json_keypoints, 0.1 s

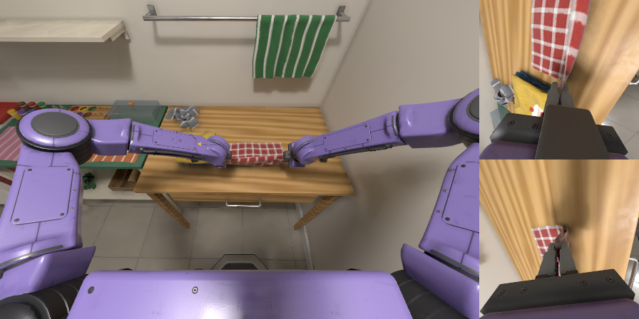R 551 -216 901, 49 0 -87, -87 0 -49, 11. L 551 76 900, 49 -1 -87, -87 0 -49, 8. Base. Head 0 54. Camera 123 0 1491, 58 0 -81, 0 -100 0
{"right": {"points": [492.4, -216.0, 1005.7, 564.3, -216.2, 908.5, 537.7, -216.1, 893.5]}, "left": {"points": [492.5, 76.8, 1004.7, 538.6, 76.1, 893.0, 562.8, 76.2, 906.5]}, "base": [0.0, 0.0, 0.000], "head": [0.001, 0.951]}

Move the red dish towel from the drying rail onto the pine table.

{"right": {"points": [471.4, -216.1, 983.5, 539.1, -216.2, 883.6, 517.0, -216.2, 871.8]}, "left": {"points": [471.2, 76.7, 982.1, 516.1, 76.6, 870.0, 539.4, 76.6, 882.5]}, "head": [0.003, 0.950]}
